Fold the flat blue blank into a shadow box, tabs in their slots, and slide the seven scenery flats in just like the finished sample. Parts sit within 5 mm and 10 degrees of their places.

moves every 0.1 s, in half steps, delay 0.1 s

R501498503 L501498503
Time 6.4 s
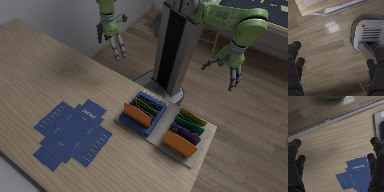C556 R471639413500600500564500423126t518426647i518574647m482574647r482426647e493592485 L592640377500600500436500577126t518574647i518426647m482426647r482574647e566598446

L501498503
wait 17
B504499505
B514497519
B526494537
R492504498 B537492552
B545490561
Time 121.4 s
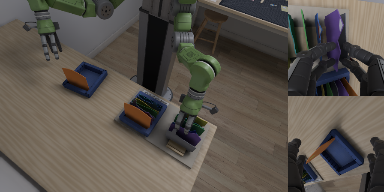C556 R403649409513589455473546584126t519426647i518574647m482574647r482426647e453626476 L552662325491592461446462425011t519520646i518492646m482492647r482520646e554633421

L503508507
hold
hold
hold
Lt500497500i500507497m500507497r500496500
L502500501
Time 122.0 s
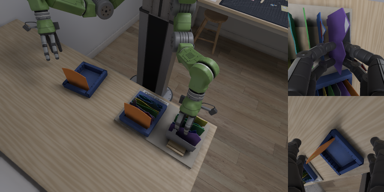C556 R403649409513589455473546584126t519426647i518574647m482574647r482426647e453626476 L552663325491591461446462425009t519519646i518494646m482493646r482519647e554633422

Lt500497500i500507497m500507497r500497500
Li500505497m500505497
hold
Li500503498
Li500504497m500503498
Li500505497m500504498r500499500
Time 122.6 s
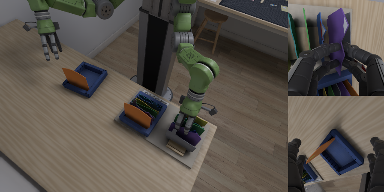C556 R403649409513589455473546584126t519426647i518574647m482574647r482426647e453626476 L552663325491591461446462425000t519517647i518501642m482501642r482517647e554633422

Lt500498500i500505497m500504497r500498500
Li500506496m500504497
Lt499496499r500497499
Lm500502499r500496499
L502496501t500495498i500504498r500495498
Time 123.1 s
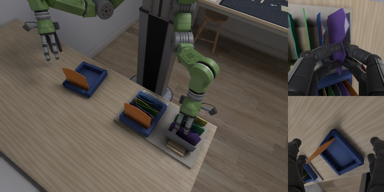C556 R403649409513589455473546584126t519426647i518574647m482574647r482426647e453626476 L552663325491591461446462425000t518517647i518504639m482503640r482517647e554633422

L502486501
L499470502
L499448502
L499428502
L495408501
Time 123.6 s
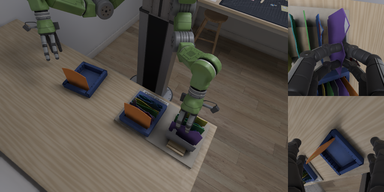C556 R403649409513589455473546584126t519426647i518574647m482574647r482426647e453626476 L552655325491591460446462425000t518516647i518504640m482503640r482516647e554629419

L487396502
L475394503
L462398505
L443406506e484456465
L425420504500498500500e478466463
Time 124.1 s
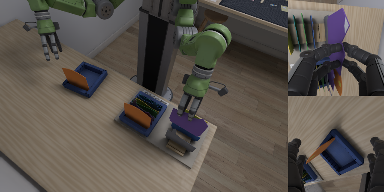C556 R403649409513589455473546584126t519426647i518574647m482574647r482426647e453626476 L545628326491591460446462425000t518516647i518504640m482503640r482516647e552617410

L409442504499496502500
L396464506499496502500
L392484510500496500500
L391494512500496500500
L391500519499496502500
